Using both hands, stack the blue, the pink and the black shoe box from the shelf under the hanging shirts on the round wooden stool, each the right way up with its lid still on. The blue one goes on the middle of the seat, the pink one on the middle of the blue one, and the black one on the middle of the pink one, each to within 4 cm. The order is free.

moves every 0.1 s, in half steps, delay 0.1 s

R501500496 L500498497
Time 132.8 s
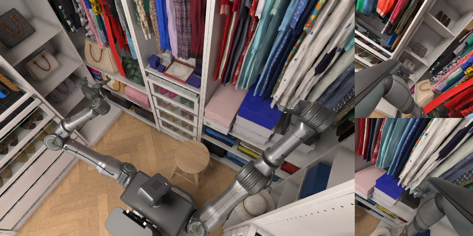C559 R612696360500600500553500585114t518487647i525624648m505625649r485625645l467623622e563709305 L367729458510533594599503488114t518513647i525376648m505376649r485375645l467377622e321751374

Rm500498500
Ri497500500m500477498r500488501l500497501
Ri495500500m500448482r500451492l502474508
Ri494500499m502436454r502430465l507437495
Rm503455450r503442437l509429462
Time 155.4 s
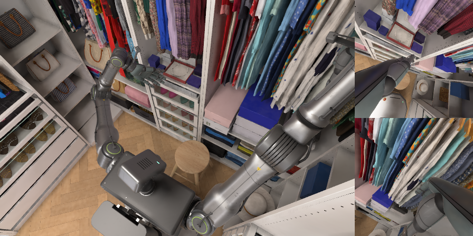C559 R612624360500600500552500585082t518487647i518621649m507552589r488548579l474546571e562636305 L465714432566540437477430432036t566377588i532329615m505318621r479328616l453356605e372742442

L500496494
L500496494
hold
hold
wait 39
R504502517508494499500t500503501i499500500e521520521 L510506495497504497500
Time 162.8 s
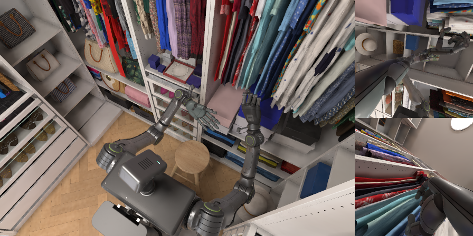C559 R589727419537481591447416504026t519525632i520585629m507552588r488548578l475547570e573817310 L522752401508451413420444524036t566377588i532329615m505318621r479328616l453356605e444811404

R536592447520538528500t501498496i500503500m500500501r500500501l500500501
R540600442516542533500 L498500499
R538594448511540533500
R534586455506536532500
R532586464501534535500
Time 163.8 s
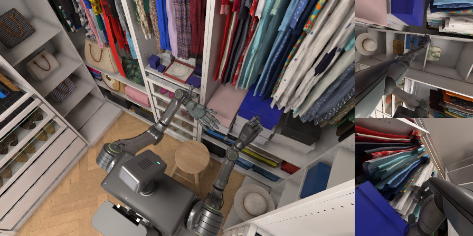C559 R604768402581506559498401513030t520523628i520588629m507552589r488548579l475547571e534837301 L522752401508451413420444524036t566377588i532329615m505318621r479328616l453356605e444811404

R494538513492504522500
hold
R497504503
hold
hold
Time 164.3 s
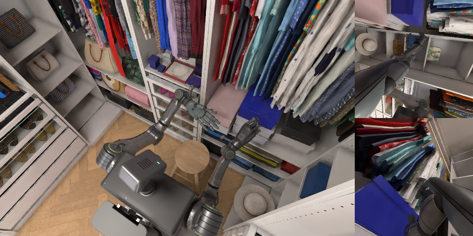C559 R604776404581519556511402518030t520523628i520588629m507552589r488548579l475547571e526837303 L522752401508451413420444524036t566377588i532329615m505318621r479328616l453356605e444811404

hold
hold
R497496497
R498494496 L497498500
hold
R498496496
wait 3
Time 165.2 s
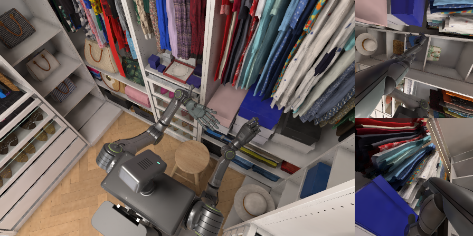C559 R604776404581519556511402518030t520523628i520588629m507552589r488548579l475547571e526837303 L522752402508451413420444524036t566377588i532329615m505318621r479328616l453356605e444811405

R506496511
R513496525
R523496541
R527498548
R526496546
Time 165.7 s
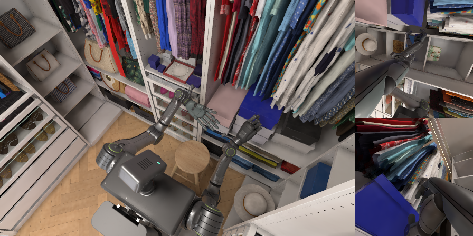C559 R607775410581519556511402518030t520523628i520588629m507552589r488548579l475547571e531834308 L522752402508451413420444524036t566377588i532329615m505318621r479328616l453356605e444811405

R523496541
R519496533
R516496527
R510498516
R505498507
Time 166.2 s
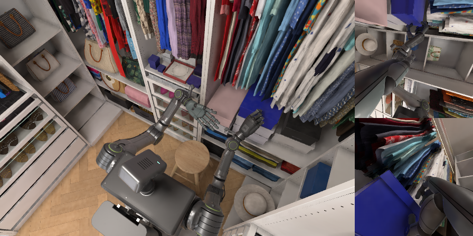C559 R612775417581519556511402518030t520523628i520588629m507552589r488548579l475547571e537832312 L522752402508451413420444524036t566377588i532329615m505318621r479328616l453356605e444811405

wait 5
R498498499
hold
hold
R500498503
R502498507
hold
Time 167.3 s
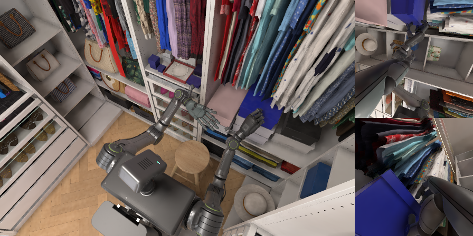C559 R612775418581519556511402518030t519523628i520588629m507552589r488548579l475547571e538831313 L522752402508451413420444524036t566377588i532329615m505318621r479328616l453356604e444811405

hold
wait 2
Rt500503501i500497500
R500496500t500502500i500497499m500500499r500500499l500500499
Rt500506499i500494498m500500496r500500497l500500497
Rt501510498i501491498r500500496l501500497
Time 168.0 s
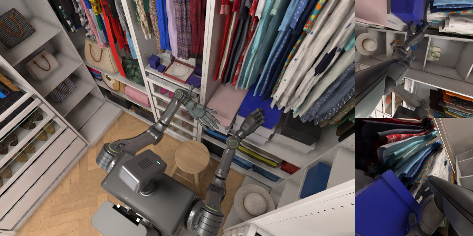C559 R612776419581519556511402518026t519525628i520586629m507552588r488548578l474547571e538831313 L522752402508451413420444524036t566377588i532329615m505318621r479328616l453356604e444811405

Rt501508499i501494499m500500496r500500496l501501497
R500496500t501507499i501494499m500500496r500500497l501501497
Rm500500496r500500497l501501497
R502496501t501505499i501495499m500500496r500500497l500501497
Rt500503500i500497500m500500496r500501497l500501497
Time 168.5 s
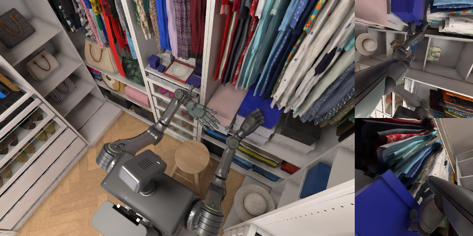C559 R613775419581519556511402518012t520535626i521577627m507552581r488548573l475548565e538831314 L522752402508451413420444524036t566377588i532329615m505318621r479328616l453356604e444811405

Rt501504500i501496500m500500496r500501497
Rt501503500i500496500m500500497r500501497l500501497
Rt501505498i501494498m500501497
Rt501506498i501493498r499501498 Ll500500499
Rt501508497i501492497m500501499r499502499
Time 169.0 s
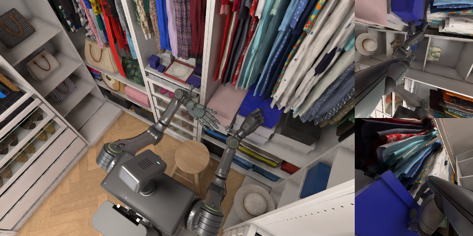C559 R613775420581519556511402518012t520535627i521577629m507553575r489549568l474549561e539830314 L522752402508451413420444524036t566377588i532329615m505318621r479328616l453356604e444811405

R497496495 Ll500500499
R492494488t501509497r500502499 Ll499496495
R486494477
R480496469 Ll499496495
R475498462t501506498i501494498
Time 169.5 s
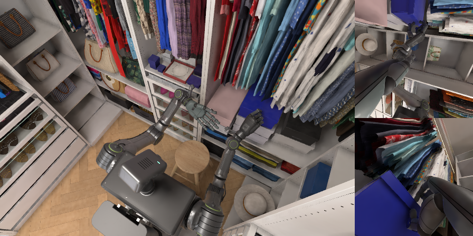C559 R612775418581519556511402518012t520535628i521576629m507553575r488551567l474549561e538831313 L522752402508451413421444524036t566377588i532329615m505318621r479328616l453356605e444811405

R475496459t501504499i501496499
R475496459
R476498460
R476498463t500504498
R483498471
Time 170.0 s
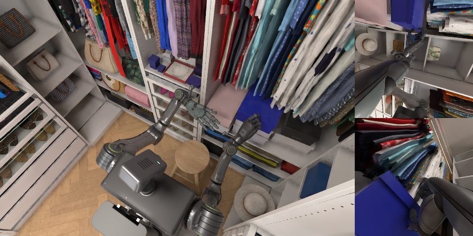C559 R606775409581519556511402518012t521535628i521576630m507553575r488551567l474549561e531834308 L522752402508451413420444524036t566377588i532329615m505318621r479328616l453356605e444811405

R489496482
hold
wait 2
R497498497t500502499i500498499
R497500497t500501500i500499500
R495502493t500499500i500501500
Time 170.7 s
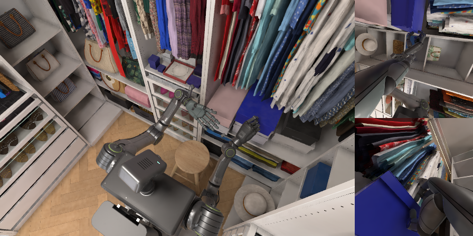C559 R605775406581519556511402518012t520535628i521576630m507553575r488551567l474549561e528836306 L522752402508451413420444524036t566377588i532329615m505318621r479328616l453356605e444811405

R494500489
R489500479t500498500i500501500
R485500471502498501500t500498500i500501500
R490508462506494502500t499495500i499505500m500500501r500499501l500500501
R500516460511488502500t499492500i499508499m500499506r500497504l500499502
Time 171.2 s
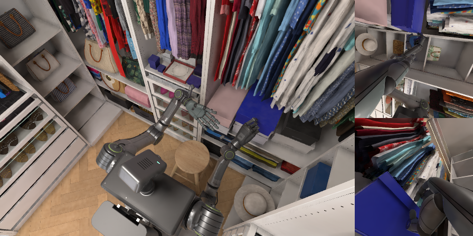C559 R603776403580519556511402517015t520533628i521578630m507553575r488551567l474549561e525837304 L522752402508451413420444524036t566377588i532329615m505318621r479328616l453356605e444811405

R513526464516482500500m500498509r500497505l501498506
R523528467517480502500m500498509r500498507l500499504
R525528471517478502500t500499500m500500507l501497504
R524526476517480502500r500500505l501498504
R521524479514482502500
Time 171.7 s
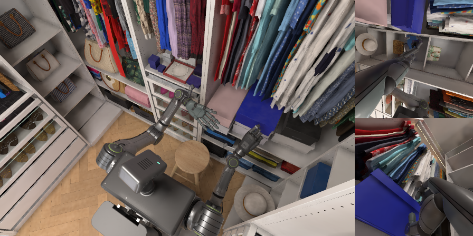C559 R606781396572513569511401507025t519526628i520586629m507551587r488548575l474546567e532840290 L522752402508451413421444524036t566377588i532329615m505318621r479328616l453356605e444811405

R519520482514484502500m500500501
R514518483511486502500m500500501r500500502l500501501
R510514485510488501500r500500501l500501501
R505508491
Rl500500501
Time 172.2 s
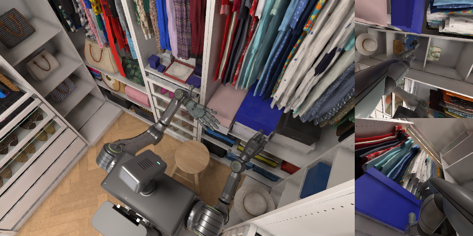C559 R610786393563507577511401499025t519526628i520586629m507552588r488548578l475546570e540840280 L522752402508451413421444524036t566377588i532329615m505318621r479328616l453356605e444811405

hold
hold
Ri500500501
Rt500497504i499506503m500501503
Rt500481514i499526507m499511522r499501511l501499504
Rt500460515i502545504m497546544r497522542l500504529
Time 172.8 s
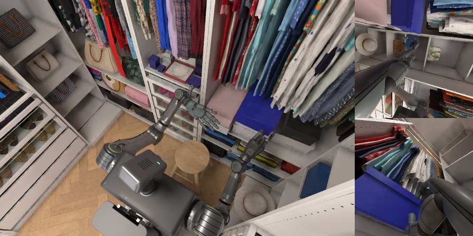C559 R610786393563506578511401499030t519523631i519590632m508552591r488548579l474546571e540840280 L522752402508451413421444524036t566377588i532329615m505318621r479328616l453356605e444811405

Rt498444500i505554495m496586537r494567554l494539552
Rt497453486i506537491m495586513r496597531l488588534
Rt498472483i504522491m502555494r500576503l489594498
Rt500489488i502509495m502523491r502543487l496558478
Rr502517491l501519484
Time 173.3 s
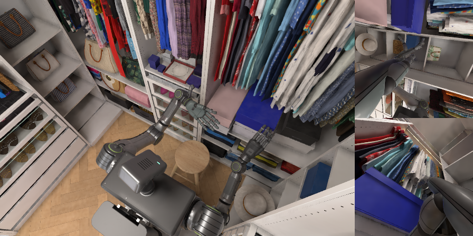C559 R610786393563506578511401499114t517459629i525652627m503650629r484643628l463637612e540840280 L522752402508451413421444524036t566377588i532329615m505318621r479328616l453356605e444811405

Rt501500499i500499501m501500501r500504499l502500500
R500498503502496501500t500505503i500495505m500494506r500495505l502494506
R503498508505490504500t500507507i500491508m500491508r500491509l502492509
R508500518507484504500t500510509i500490509m500490509r500490509l501491508
R511502523509480505500t500511509i500489509m500489509r500489509l501491508
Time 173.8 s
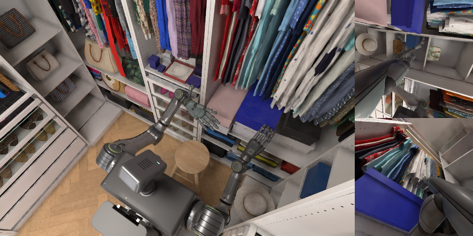C559 R610786394559506581513401497114t518464632i525646634m505645635r485645632l466636612e543839280 L522752402508451413420444524036t566377588i532329615m505318621r479328616l453356605e444811405

R512502526512476505500t500511508i500489509m500489509r500489508l500497503
R512502526512474505500t500508505i500489508m500495504r500495504l500497503
R512500526509478505500t500505503i500495504m500495503r500495503
R510498525507482504500t500503501i500496502m500496502
R510498522505488504500t500504502
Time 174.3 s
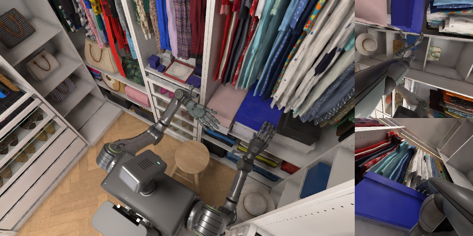C559 R613787401544501590517402493114t518477641i525633644m505634644r485633640l466630617e551837282 L522752402508451413421444524036t566377588i532329615m505318621r479328616l453356604e444811405

R510496519t500502501i500496502m500497502
R507496514502498501500t500509502i500491503m500495501
Rt500521504i500486504m500492501
R500496503t500498500i500503499m500502500
hold
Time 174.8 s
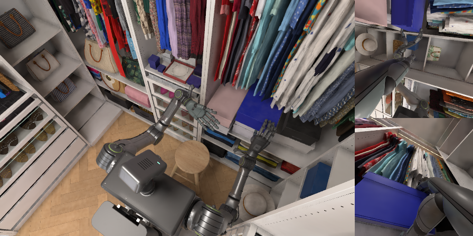C559 R614786404542500591519402491114t518492645i525624647m505628646r485633640l466631617e554835284 L522752402508451413421444524036t566377588i532329615m505318621r479328616l453356604e444811405

Rt500491499r500496503l500496503
Rt500501502
Rt500505503r500498501
Rt500506503r500501499l500494504
Rt500507503l500492505
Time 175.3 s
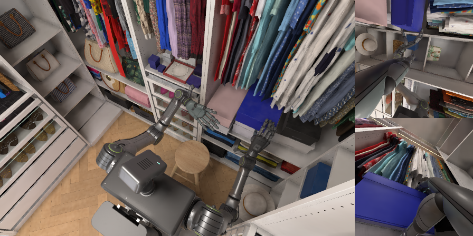C559 R614786404542500591518402492114t518484646i525631645m505632646r485631642l466628619e554835284 L522752402508451413421444524036t566377588i532329615m505318621r479328616l453356604e444811405

hold
Rt500504501l500495503
Rt500504501l500496502
Rt500502500l500496502
Rt500499500
Rl500501500
hold
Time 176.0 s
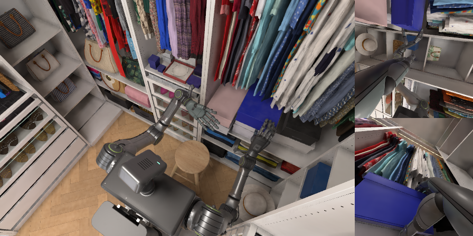C559 R614786404542500591518402492114t518491648i525631645m505632646r485632641l466620624e554835284 L522752402508451413421444524036t566377588i532329615m505318621r479328616l453356604e444811405

Rt500501500l501500500
Rt500504500l500497501
Rt499500500l500496502
Rt500498500l499500500
Rt500497500l500502499 Ll500500499
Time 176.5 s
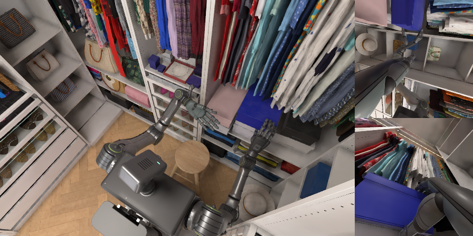C559 R614786404542500591519402492114t518492648i525631645m505632646r485632641l467619625e554835284 L522752402508451413421444524036t566377588i532329615m505318621r479328616l453356604e444811405

Rt500501500
Rt500504500 Ll500500499
Rt500504500 Ll499496495
Rt500501500
Rt500498499i500496501m500497500r500498501l500503499 Ll499496495
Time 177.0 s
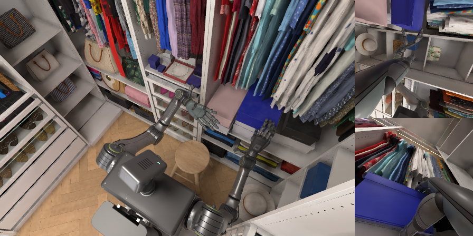C559 R614786404542500591519402492114t518494648i525631645m505632646r485632641l467621624e554835284 L522752402508451413421444524036t566377588i532329615m505318621r479328616l453357606e444811405

Rt500510502i500491503m500494501r500497501
Rt501524503i500485504m500491501r500495501
Rt501530503i499485504m500491502r500494502
hold
Rt501534501i499481506m500485504l499499501
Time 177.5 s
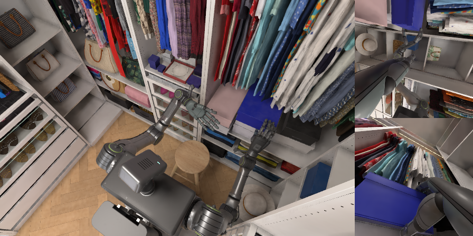C559 R614787404542501591518402492110t518498649i525623647m505627646r485631642l467622623e554835284 L522752402508451413421444524036t566377588i532329615m505318621r479328616l453356605e444811405

Rl500496502
Ri500480505r501494502l500496502
Ri499478505m500487501
Rt502535500i499480504m500488501r500495501
Ri499481504
Rt503536501m500489501
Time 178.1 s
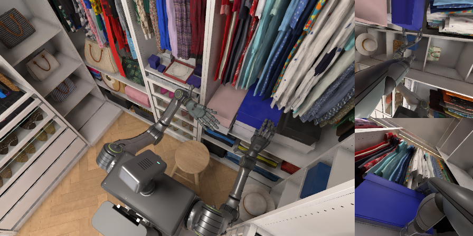C559 R614786404542500591518402491110t517496649i525623649m505625649r486629643l467618625e554835284 L522752402508451413421444524036t566377588i532329615m505318621r479328616l453356605e444811405

Rr500496501
hold
hold
Rt503536501
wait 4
Rt504536501
Ri498482504
hold
hold
hold
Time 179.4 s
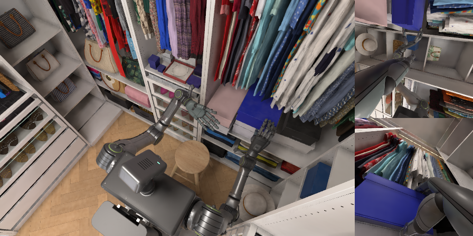C559 R614786404542499591517402491110t518497649i525624649m505625649r485629642l467618625e554835284 L522752402508451413421444524036t566377588i532329615m505318621r479328616l453356605e444811405

hold
hold
Rr500495501
Rt502536501
hold
Rr500496501
hold
hold
R498500499m500490501
hold
hold
hold
hold
hold
hold
Rt502536500i499482504r500495502
hold
hold
Rm501489501r500493502
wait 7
Rt502536501
hold
hold
Rr500493502
Rm500490500
hold
hold
hold
Rt501537500
hold
hold
Rt502537500
Rr500492502
hold
hold
hold
Ri499482504
hold
hold
hold
hold
hold
R494498492
R491498486i499483504
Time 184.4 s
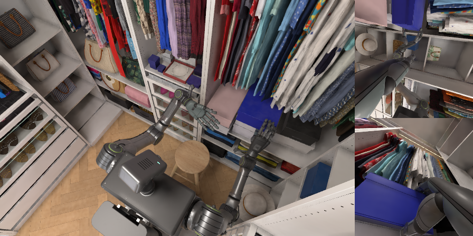C559 R614786404542500591518402492109t518498649i525624648m505626648r485629643l467618625e554835284 L522752402508451413421444524036t566377588i532329615m505318621r479328616l453356604e444811405

R486498482
R486498482t501527502i500487504m501492501r500494502 Ll500500499
R491498486t500509501i500496501m500497500r500498501
Rt500499500i500499500m500501500r500501500 Ll500500499
Ri500500499r500501499l500501499 Ll499496495
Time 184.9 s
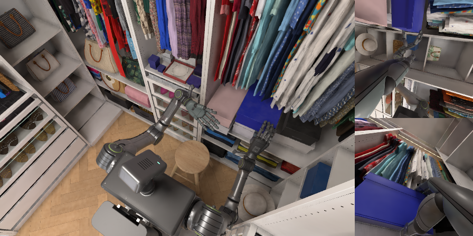C559 R612786401542500591518402492112t517496648i525625648m505626648r485630643l467618625e552836281 L522752402508451413421444524036t566377588i532329615m505318621r479328616l453358607e444811405

Ri500501499m500501499l500502499
Rt501501501i500502499m500501499r500501499
Rt501499500i500504498m500503497r500503498l500504498
Rt502491497i500507496m500507495r500505496l500508495
Rt502483492i500510494m500510494r500509493l500509494
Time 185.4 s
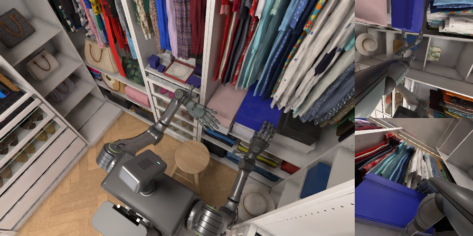C559 R613786401542500591519402492114t517493648i525628646m505630645r485633640l467621623e552836281 L522752402508451413421444524036t566377588i532329615m505318621r479328616l453356604e444811405

R497498500t501483493r500506495l500509494
Rt500491495i500503498m500503499r500503499l499507495
Ri500499501m500499501r500499501l499503498
Rm500498502r500497502
R499496502497504497500m500497502r500497502
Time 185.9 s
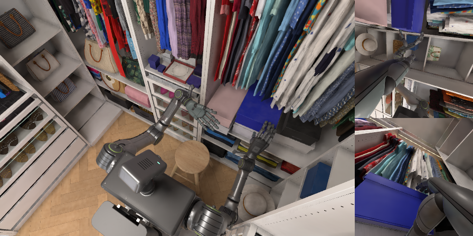C559 R612787401542500591519402492114t518477641i525635642m505637641r485639636l466633616e552836281 L522752402508451413421444524036t566377588i532329615m505318621r479328616l453356604e444811405

R499496504495510493500r500497502
R499494507492516491500
R501494508491518489500
R499494510491520489500
R501494511491520489500
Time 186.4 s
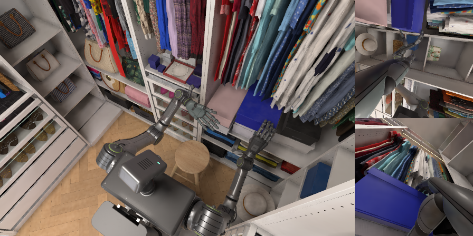C559 R613786402552502586512401496114t518477641i525634642m505635643r485636638l466632616e550837284 L522752402508451413421444524036t566377588i532329615m505318621r479328616l453356604e444811405

R501494511491520489500
R502494510491518489500
R501496508491516489500
R500496506492514491500
R499496504
